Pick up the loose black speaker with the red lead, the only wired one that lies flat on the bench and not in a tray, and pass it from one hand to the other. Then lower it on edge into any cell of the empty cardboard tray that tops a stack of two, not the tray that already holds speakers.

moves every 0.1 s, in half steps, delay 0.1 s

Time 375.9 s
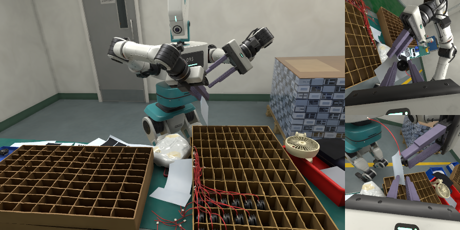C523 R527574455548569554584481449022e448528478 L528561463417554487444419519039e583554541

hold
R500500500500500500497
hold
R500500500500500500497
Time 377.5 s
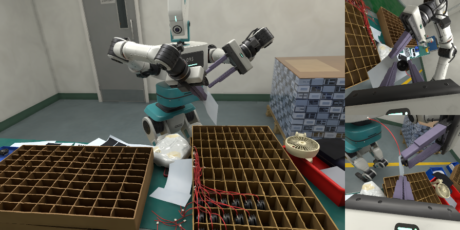C523 R527575455548569554584481449002e448528478 L528561463417554487444419519039e583554541

R498504498
R500506498
hold
R500504500
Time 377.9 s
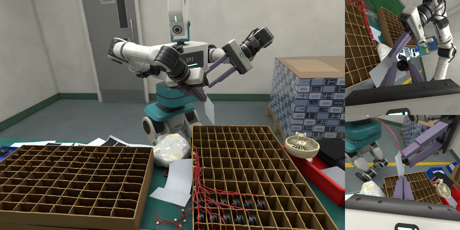C523 R527576455548569554584482449002e448529478 L528561463417554487444419519039e583554541

R500504500
R500504498
R500504498
R500504500
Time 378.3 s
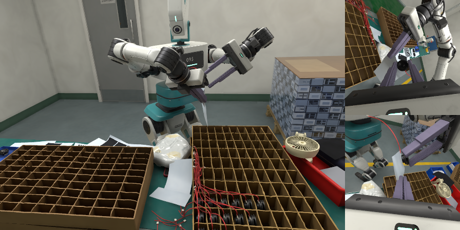C523 R526577455548569554584481449002e448529478 L528561463417554487444419519039e583554541

R500506500
hold
R500504498
R500506498
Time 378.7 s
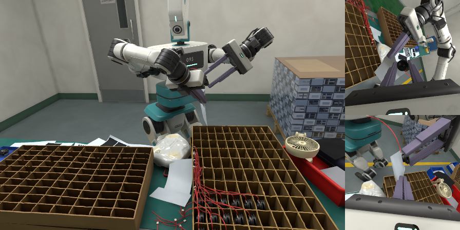C523 R526577455548569554584481449002e448530477 L528561463417554487444419519039e583554541

R498506498
R498508498
R498508498
R499510496
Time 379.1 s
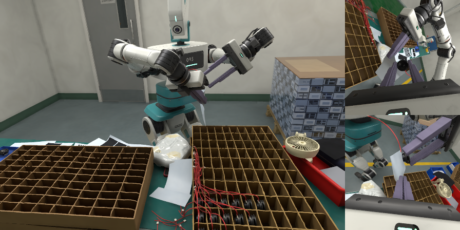C523 R526578455548569554584481449002e448530477 L528561463417554487444419519039e583554541

R499510496
R499512496
hold
R497512496
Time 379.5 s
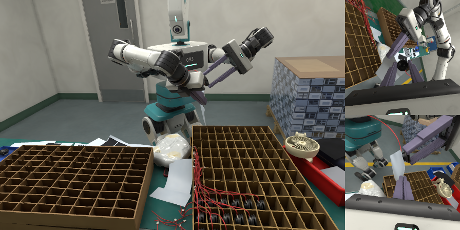C523 R526579455548569554584481449002e448530477 L528561463417554487444419519039e583554541

hold
R500500498500500500500 L500500498
hold
hold
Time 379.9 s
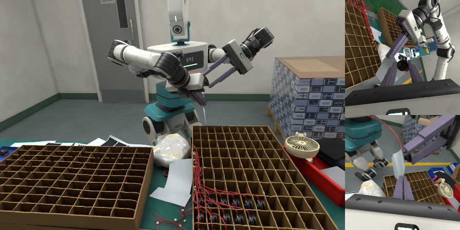C523 R526580455548569555584482449002e448531477 L528561463417554487444419519039e583554541

L500500500500500500500
hold
L500500502
hold
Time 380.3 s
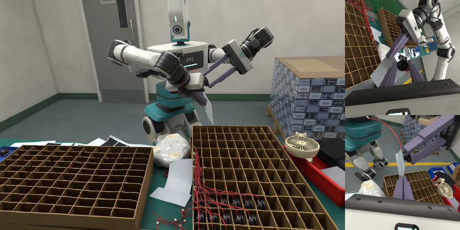C523 R526579454548569555584481449002e448531477 L528561463417554486444419519039e583554541

hold
hold
hold
hold
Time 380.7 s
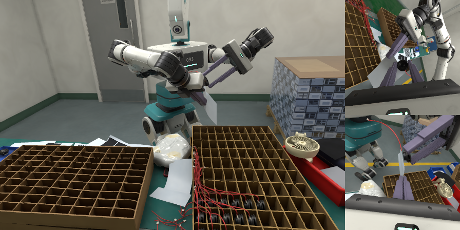C523 R526579454548569555584481450002e448531477 L528561463417554486444419519039e583554541

hold
hold
hold
hold
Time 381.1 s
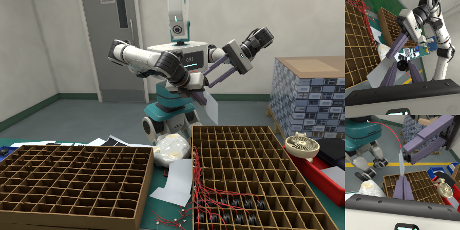C523 R526579454548569555584481450002e448531477 L528561463417554487444419519039e583554541

hold
hold
hold
hold
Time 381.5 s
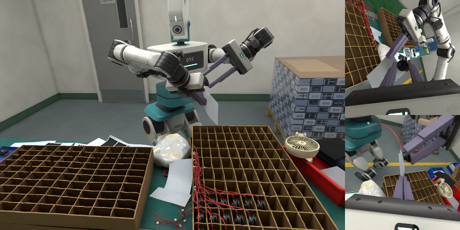C523 R526579454548569555584481450002e448531477 L528561463417554487444419519039e583554541

hold
hold
hold
hold
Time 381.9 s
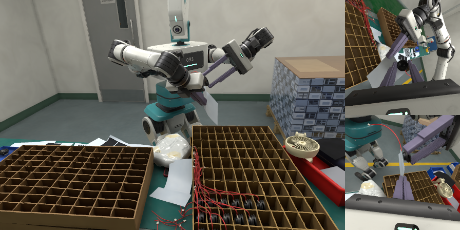C523 R526579454548569555584481450002e448531477 L528561463417554487444419519039e583554541

hold
hold
hold
hold
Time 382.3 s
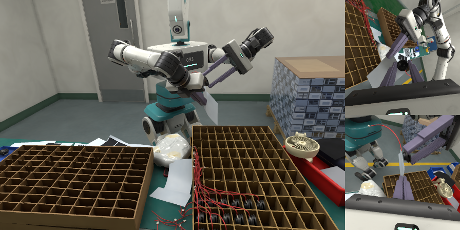C523 R526579454548569555584481450002e448531477 L528561463417554487444419519039e583554541

hold
hold
hold
hold
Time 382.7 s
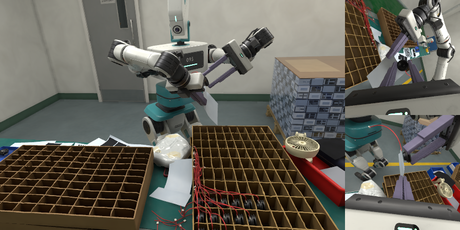C523 R526579454548569555584481450002e448531477 L528561463417554487444419519039e583554541

hold
hold
hold
hold
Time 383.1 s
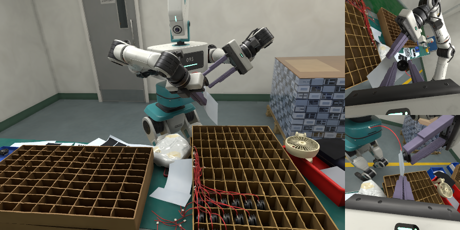C523 R526579454548569555584481450002e448531477 L528561463417554487444419519039e583554541

hold
hold
hold
hold
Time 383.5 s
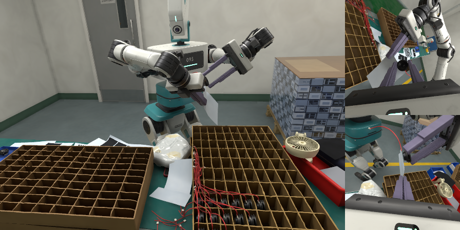C523 R526579454548569555584481450002e448531477 L528561463417554487444419519039e583554541

hold
hold
hold
hold
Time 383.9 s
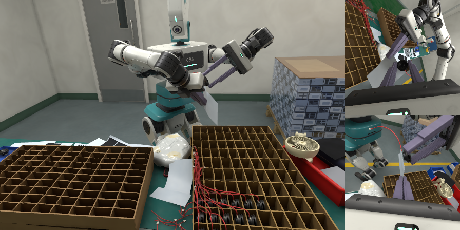C523 R526579454548569555584481450002e448531477 L528561463417554487444419519039e583554541

hold
hold
hold
hold
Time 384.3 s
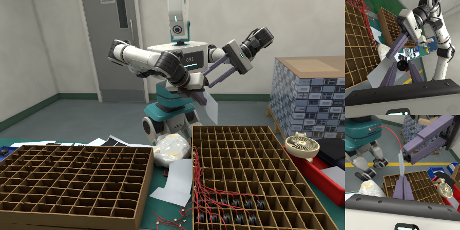C523 R526579454548569555584481450002e448531477 L528561463417554487444419519039e583554541

hold
R500500498
R499500496498502500500
R499502496
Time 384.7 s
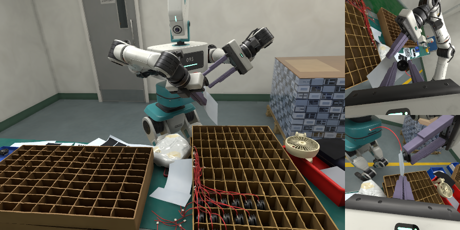C523 R526579454548569554584481449002e448530477 L528561463417554486444419519039e583554541

R499502494
R499504494
R499504494
R498506492
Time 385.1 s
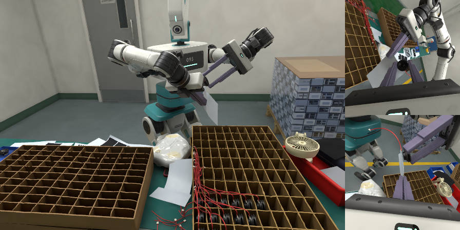C523 R526579454548569554584481449002e448531477 L529561463417554486444419519039e583554541

R498506492
R500508490
R500508488
R499510486
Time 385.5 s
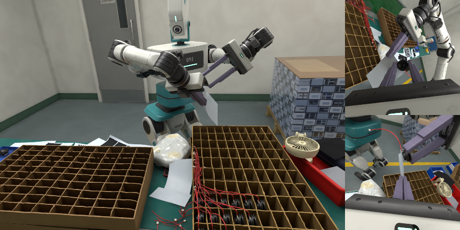C523 R526579454548569554584481449002e448531477 L528561463417554487444419519039e583554541

R499510484
hold
R498512480
hold
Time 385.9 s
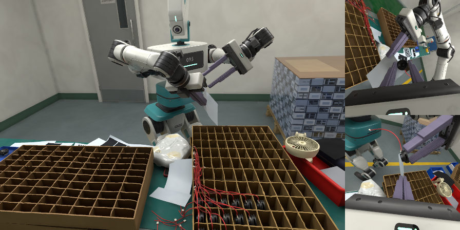C523 R526579454548569554584481449002e448531477 L528561463417554487444419519039e583554541

R500500500500500500500
R500502500
hold
hold
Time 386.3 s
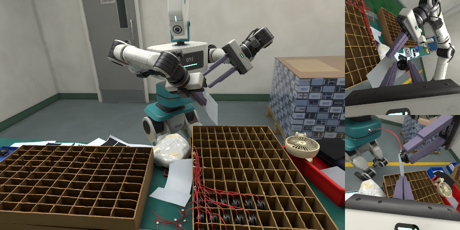C523 R526579454548569554584481449002e448531477 L528561463417554487444419519039e583554541

hold
hold
L501502496
hold
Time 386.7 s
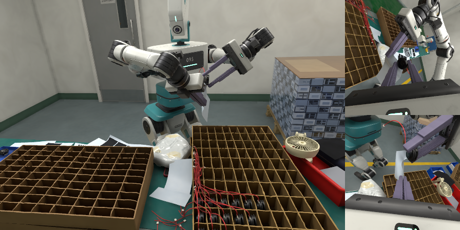C523 R526579454548569554584481449002e448531477 L528561463417554487445419519035e583554541

hold
hold
hold
hold
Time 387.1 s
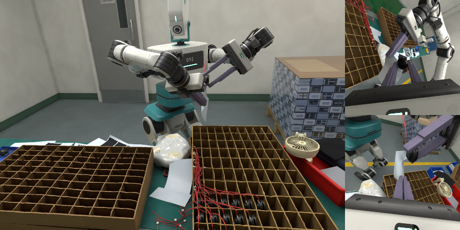C523 R526579454548569554584481449002e448531477 L528561463417554487444419519035e583554541

hold
hold
hold
hold
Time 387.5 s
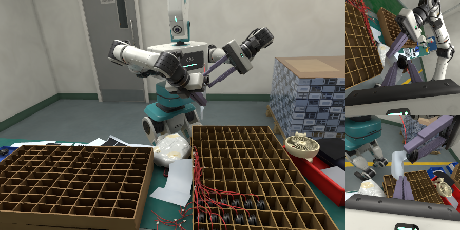C523 R526579454548569554584481449002e448531477 L528561463417554487444419519035e583554541

hold
hold
hold
hold
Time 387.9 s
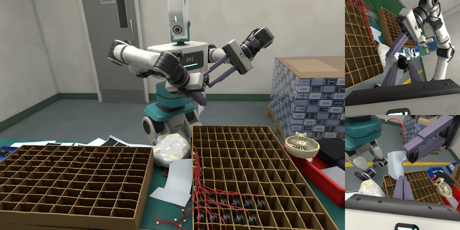C523 R526579454548569554584481449002e448531477 L529561463417554487444419519035e583554541

hold
hold
hold
hold
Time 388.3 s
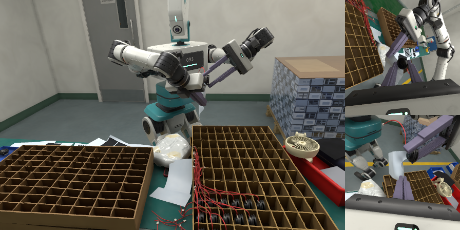C523 R526579454548569554584481449002e448531477 L529561463417554487444419519035e583554541

hold
hold
hold
hold
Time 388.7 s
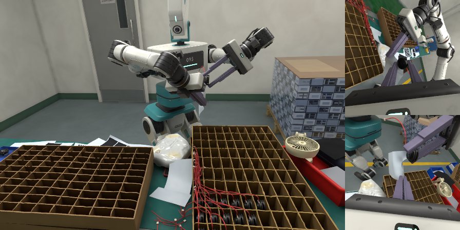C523 R526579454548569554584481449002e448531477 L529561463417554487444419519035e583554541

hold
hold
hold
hold
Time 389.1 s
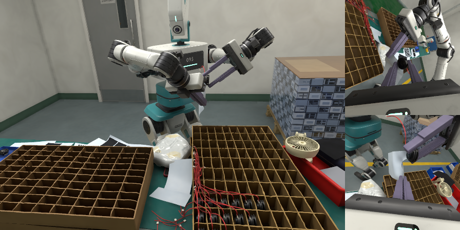C523 R526579454548569554584481449002e448531477 L529561463417554487444419519035e583554541

hold
hold
hold
hold
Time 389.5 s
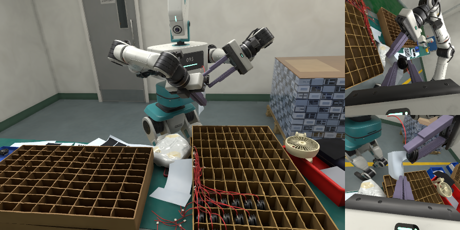C523 R526579454548569554584481449002e448531477 L529561463417554487444419519035e583554541

hold
hold
hold
hold
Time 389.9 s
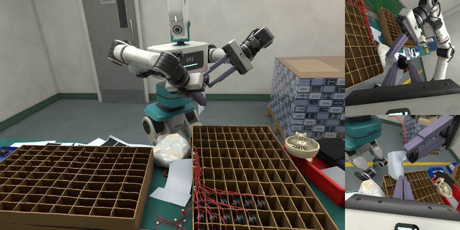C523 R526579454548569554584481449002e448531477 L528561463417554487444419519035e583554541

hold
R498500500498500502500
R496500501
R493498504500500500500
R491500504
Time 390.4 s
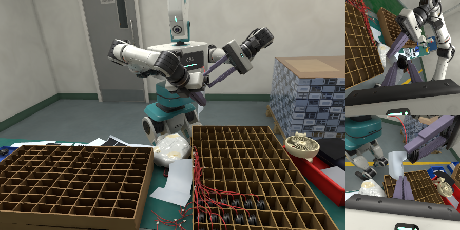C523 R525579454548569554584481450002e447530477 L529561463417554487444419519035e583554541

R490498502
R492498502
R490498502
R491498504
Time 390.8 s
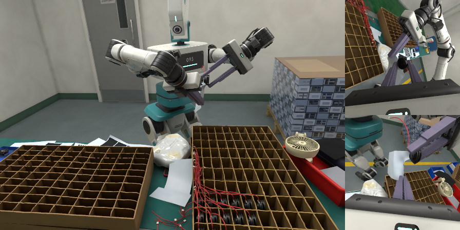C523 R523579455548569554584481449002e445530478 L529561463417554487444419519035e583554541

hold
R498500500
hold
hold
